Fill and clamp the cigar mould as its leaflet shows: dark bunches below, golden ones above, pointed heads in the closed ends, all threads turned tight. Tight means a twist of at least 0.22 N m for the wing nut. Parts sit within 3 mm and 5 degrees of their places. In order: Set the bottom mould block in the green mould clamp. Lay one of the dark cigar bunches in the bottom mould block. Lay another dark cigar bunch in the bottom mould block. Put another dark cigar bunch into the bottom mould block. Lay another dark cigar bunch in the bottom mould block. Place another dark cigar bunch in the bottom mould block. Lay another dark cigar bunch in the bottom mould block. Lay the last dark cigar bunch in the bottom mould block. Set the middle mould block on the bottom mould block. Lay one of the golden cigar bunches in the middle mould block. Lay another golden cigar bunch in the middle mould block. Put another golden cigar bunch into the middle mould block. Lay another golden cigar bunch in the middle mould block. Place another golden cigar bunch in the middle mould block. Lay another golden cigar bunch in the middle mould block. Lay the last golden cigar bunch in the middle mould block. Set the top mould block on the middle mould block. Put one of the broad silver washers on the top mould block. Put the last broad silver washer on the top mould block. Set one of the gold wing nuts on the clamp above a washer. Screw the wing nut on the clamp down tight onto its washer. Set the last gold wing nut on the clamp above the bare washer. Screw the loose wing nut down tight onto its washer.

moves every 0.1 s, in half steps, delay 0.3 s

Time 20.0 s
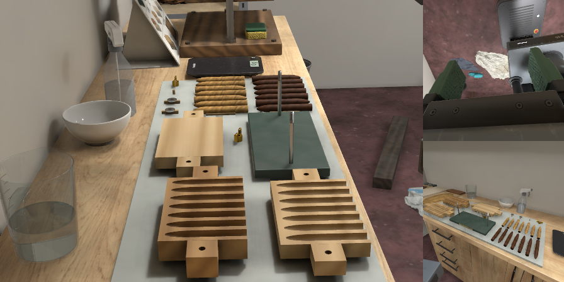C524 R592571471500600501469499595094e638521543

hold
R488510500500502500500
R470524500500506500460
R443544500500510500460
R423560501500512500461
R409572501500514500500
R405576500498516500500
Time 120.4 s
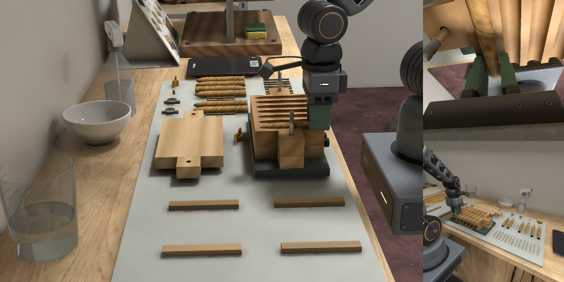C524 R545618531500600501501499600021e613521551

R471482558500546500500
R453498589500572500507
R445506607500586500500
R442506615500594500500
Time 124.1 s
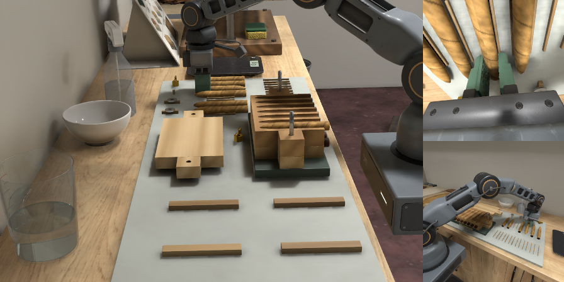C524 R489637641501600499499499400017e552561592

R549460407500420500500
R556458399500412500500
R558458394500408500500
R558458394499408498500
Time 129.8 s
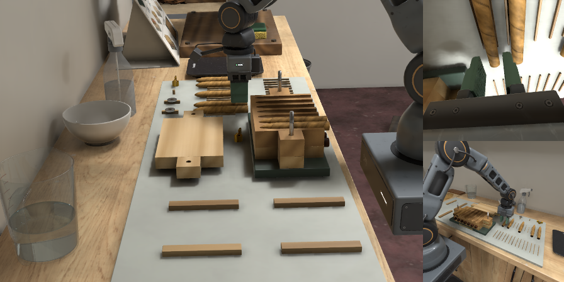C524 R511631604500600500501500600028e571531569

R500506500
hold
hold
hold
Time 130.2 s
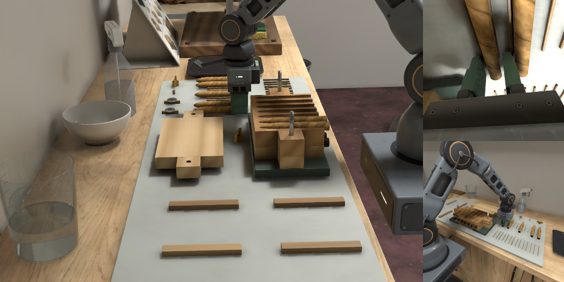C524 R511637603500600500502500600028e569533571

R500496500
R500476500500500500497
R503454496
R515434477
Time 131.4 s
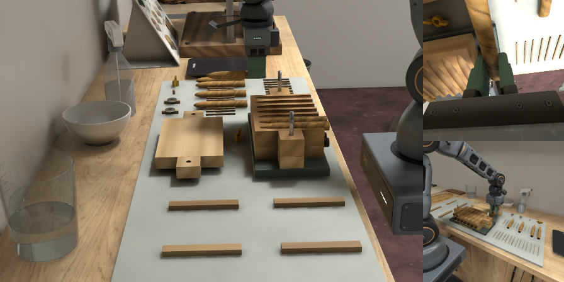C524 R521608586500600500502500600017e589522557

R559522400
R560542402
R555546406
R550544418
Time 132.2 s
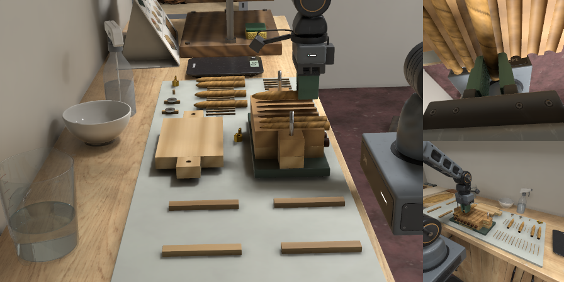C524 R543611549500600501501499600017e618521549

R500520500
R500510500
hold
hold
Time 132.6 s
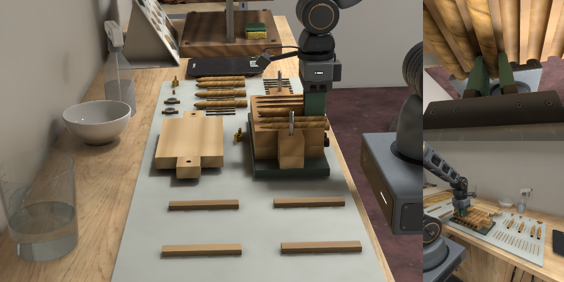C524 R545617545501600500501500600017e617521550

R500500500
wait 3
R500500500500500500504
hold
R500492500
R500474500
R491458514
R475456549
R459460582500500500507
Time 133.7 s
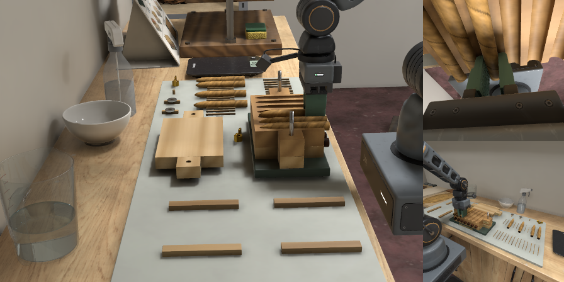C524 R545617545501600500501500600019e617521550

R448462601
R444460610
R440464616
R441482618
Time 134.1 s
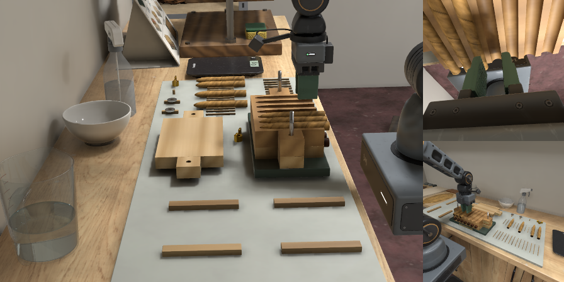C524 R541609554500600500502500600028e617521548

R442514615
R446542609
R447566603
R451578597
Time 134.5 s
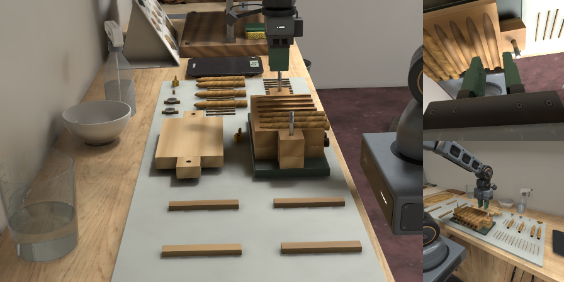C524 R529602577500600499502501600028e603520550

R453582589
R460576579
R468562564
R476548546
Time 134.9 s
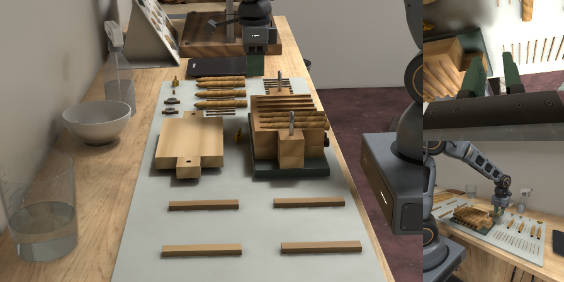C524 R518614599501600499502501600028e584525562

R487534522
R496522506
R500510500
hold
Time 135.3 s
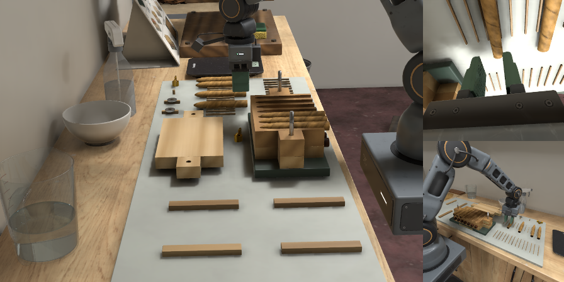C524 R511627612501600499502501600028e572532572

hold
R499516498
R499532498
R497538499
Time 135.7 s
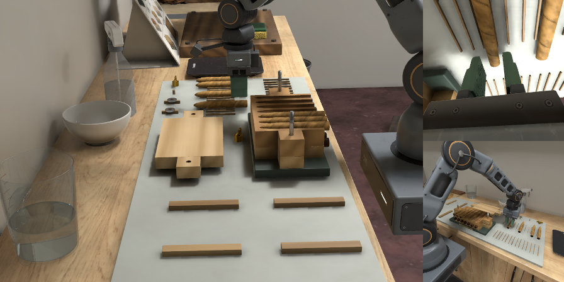C524 R511630613500600500501500600028e570533573

R500530500500500500486
R500516500
hold
hold
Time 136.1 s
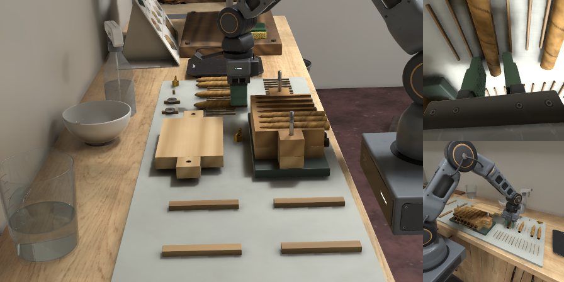C524 R511636613500600500501500600028e568535575

hold
hold
hold
hold
R500496500
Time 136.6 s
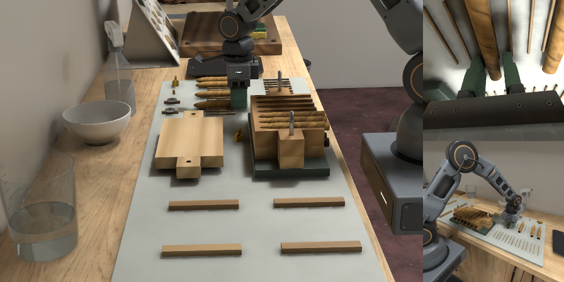C524 R511637613500600500501500600023e567536575

R500476500
R503454496
R515434477
R527422452
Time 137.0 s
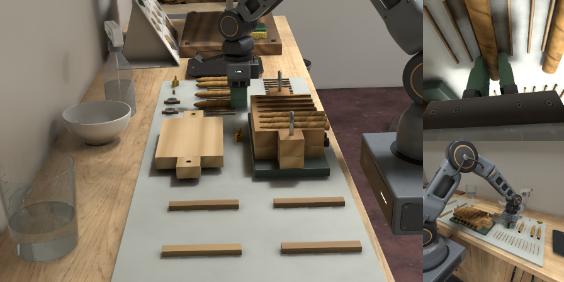C524 R511636613500600500501500600017e568535575

R538414433
R541408427
R544408424
R547412420
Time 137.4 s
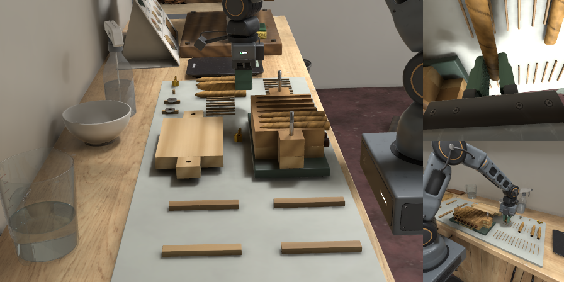C524 R514622606500600500501500600017e575529569

R551432411
R555454402
R559492396
R559526396
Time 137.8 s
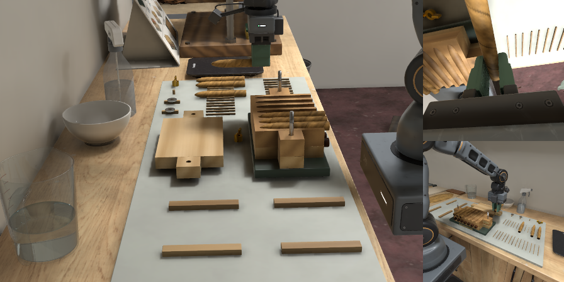C524 R523603591500600501502499600017e592522556

R557546397
R557552401
R550548414
R540542433
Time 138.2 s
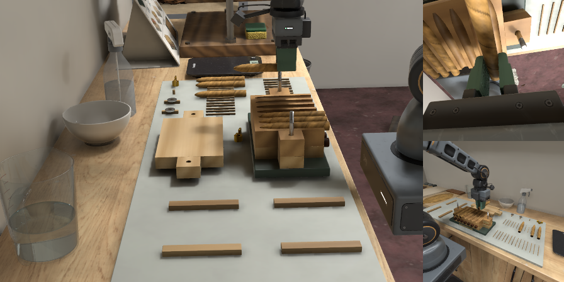C524 R535603569500600501502499600017e610520548

R522540460
R508538485
R501530497
R500520500
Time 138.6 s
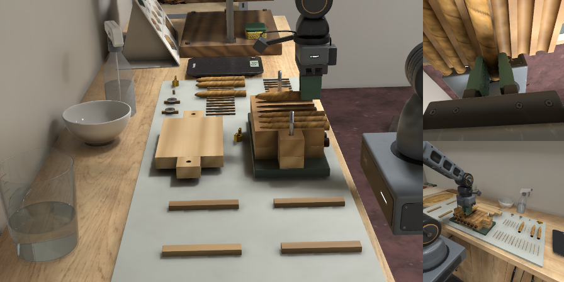C524 R545612553500600501501499600017e619521548

hold
hold
R500502500500500500504
hold
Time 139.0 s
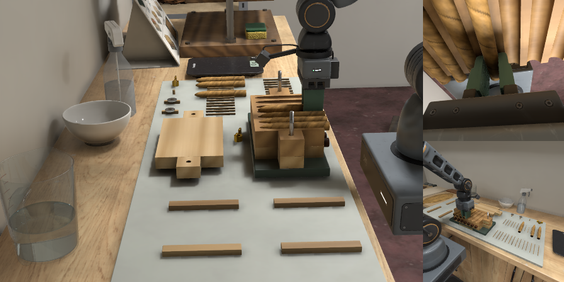C524 R545618552500600500501500600017e616521549

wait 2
R499498498
R499480498
R497460504
R487446531
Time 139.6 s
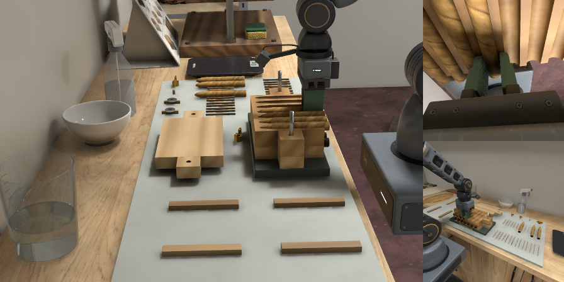C524 R545618552500600500501500600021e616521549

R474444563500500500507
R461448590
R455456604
R450474613
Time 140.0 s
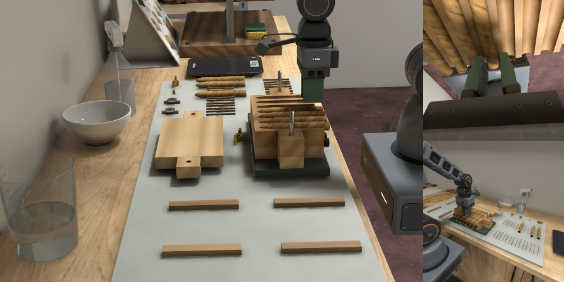C524 R544611555500600500501500600021e619521548

R448494619
R450514618
R450528618
R451542615
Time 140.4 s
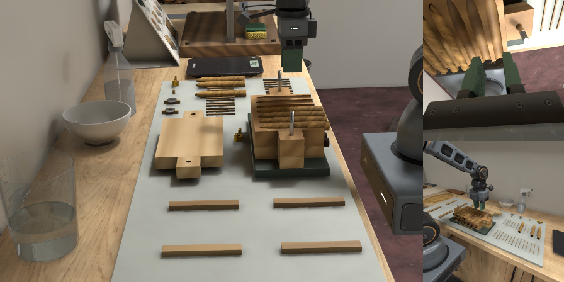C524 R535602575500600499502501600028e610520548

R453554610
R455562606
R456564603
R456566599
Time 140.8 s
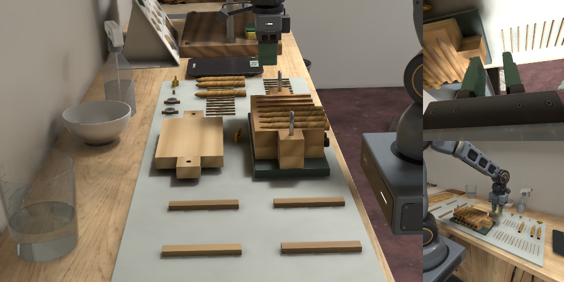C524 R525607599501600499502501600028e591522558

R459562591
R467552575
R476540559
R488530533
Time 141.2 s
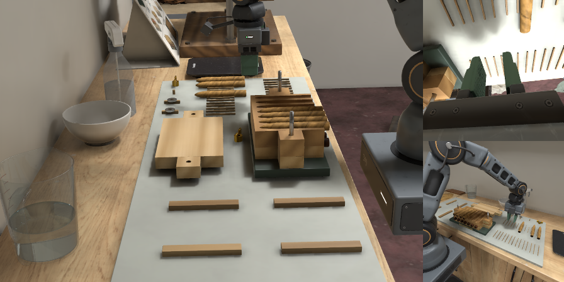C524 R516619620501600499502501600028e576530573

R495522512
R498514501
hold
hold
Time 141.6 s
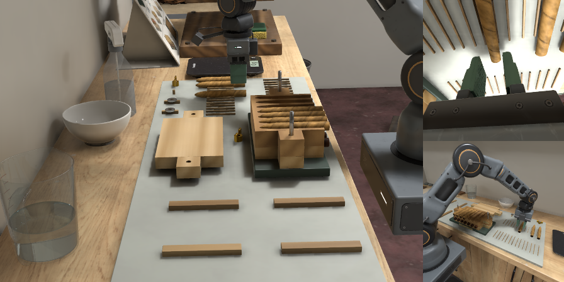C524 R511628632501600499501501600028e568539582

hold
R499516498
R500532500
R500536500
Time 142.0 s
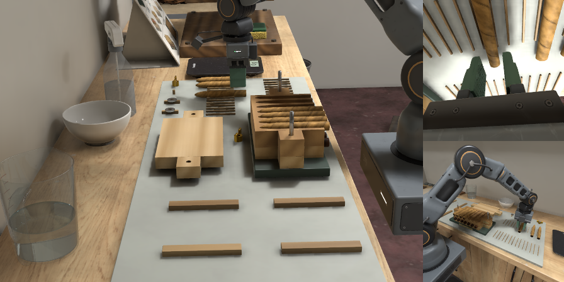C524 R511630632500600500501500600028e568539583

R500528500500500500487
R499514498
hold
R500500500
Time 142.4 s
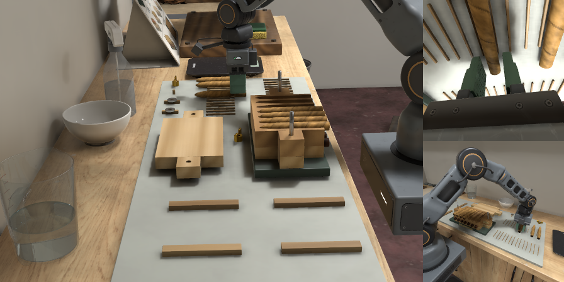C524 R511635632500600500501500600028e566541584

hold
hold
R500496500
R500478500500500500497
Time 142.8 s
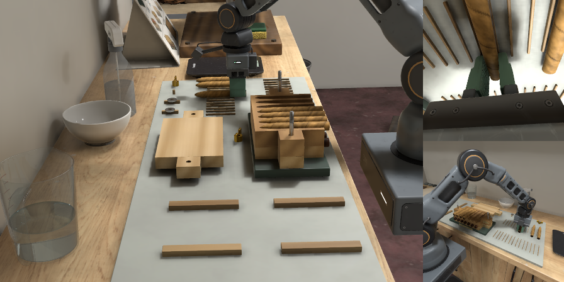C524 R511637632500600500501500600018e566542585

R502454495
R517436467
R533430433
R542424411
R546420402
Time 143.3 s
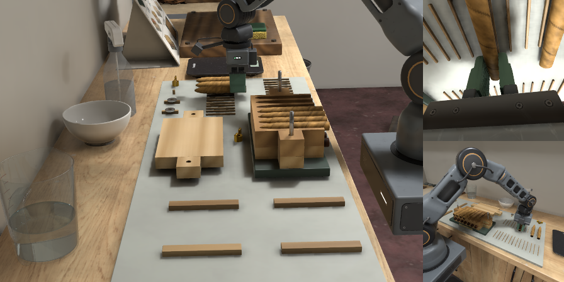C524 R511632632500600500501500600017e567540583

R548420397
R550424396
R552432390
R554446387
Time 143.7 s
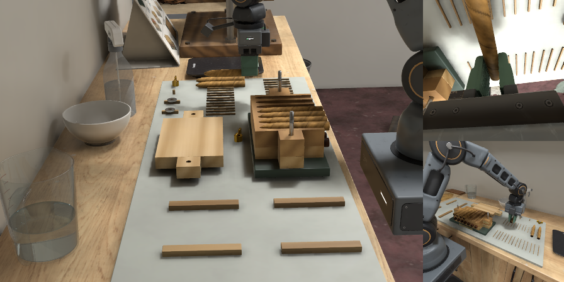C524 R519617616500600500501500600017e579528569

R558468380
R559490378
R557518379
R553542388
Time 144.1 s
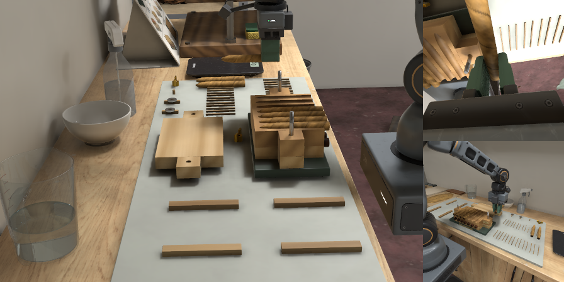C524 R529603593500600501501499600017e598521554

R545558407
R533560429
R517554460
R508544485
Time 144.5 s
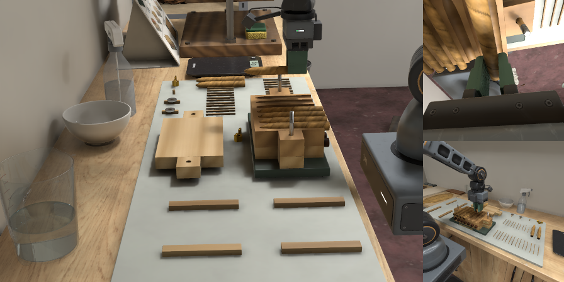C524 R541605569500600501501499600017e616521546

R501530497
R500518500
hold
R500504500
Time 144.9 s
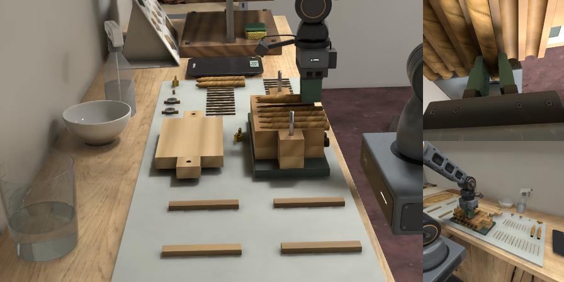C524 R545616559500600501501499600017e617521547

hold
hold
R500500500
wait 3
R500500500500500500504
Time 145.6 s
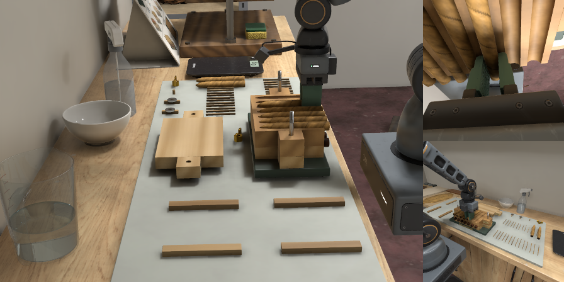C524 R545618559500600500501500600017e615521548

hold
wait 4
R500492500
R500474500
R495458512
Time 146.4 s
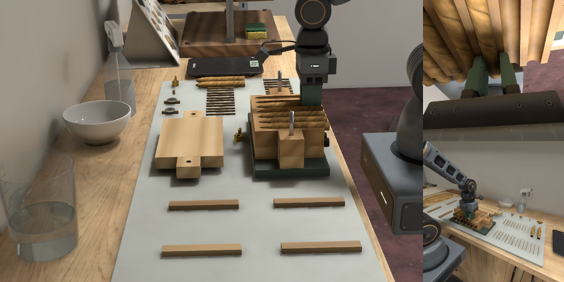C524 R545618559500600500501500600021e616521548

R484448540
R473448570500500500507
R465452594
R459460609
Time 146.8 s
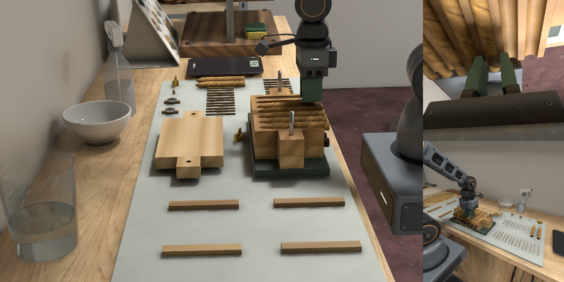C524 R545613560500600500501500600021e618521547

R456474617
R457490618
R457504618
R456518617
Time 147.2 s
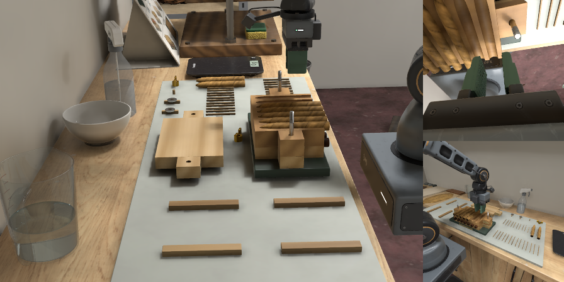C524 R538603578500600500501500600028e611520547

R456530615
R457540614
R458550611
R460556606
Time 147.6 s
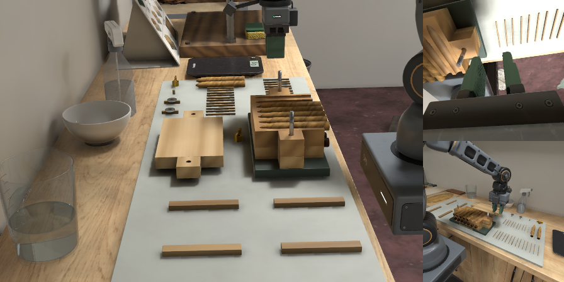C524 R529603602500600499501501600028e595521557

R460558606
R461558603
R463558598
R466552587
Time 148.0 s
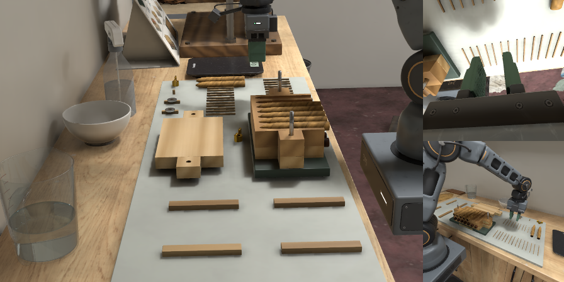C524 R521613624501600499501501600028e580529573

R474544572
R481534550
R490526525
R495518507
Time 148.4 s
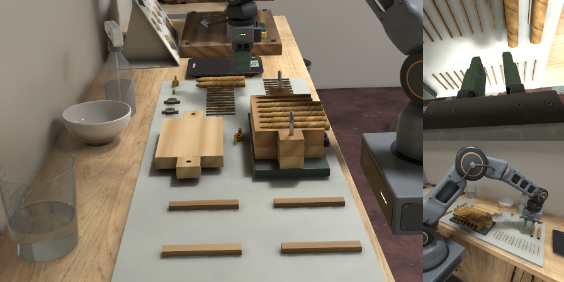C524 R514624644501600499501501600028e569542588

hold
hold
R500502500
hold
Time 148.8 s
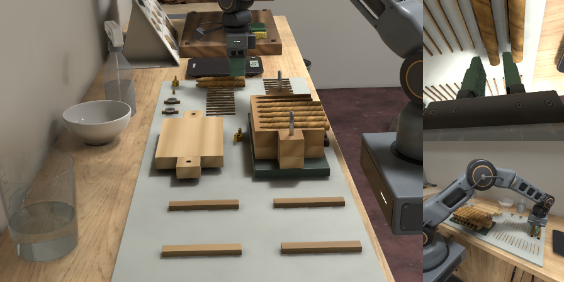C524 R511630651500600500501500600028e565548593

R500506500
R500520500
R499534498
R499534498
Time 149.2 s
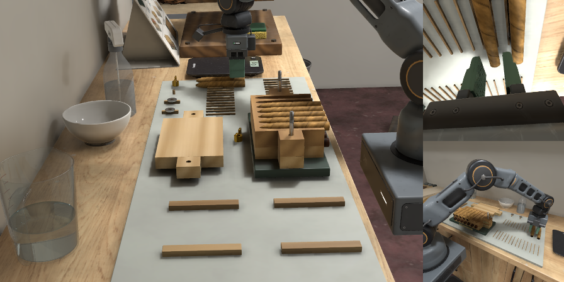C524 R511630651500600500501500600028e565548593

R500524500500500500487
R500512500
hold
hold
